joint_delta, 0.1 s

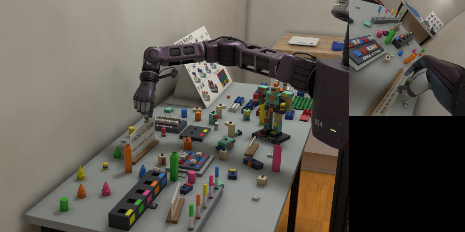R joints 107 76 -114 63 132 -71 -72, 467 -463 904, 0 0 -100, 62 78 0, 17, tips 13 19 105, 13 60 105, 5 37 62, -8 34 55, -18 33 50. Torso joints 572. Base. Camera 1092 1074 1519, -40 -85 -35, -91 42 1

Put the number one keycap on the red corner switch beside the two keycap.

R521516482508450590656501t500500500i500500500m500500499r500500500l500500500 B500500500
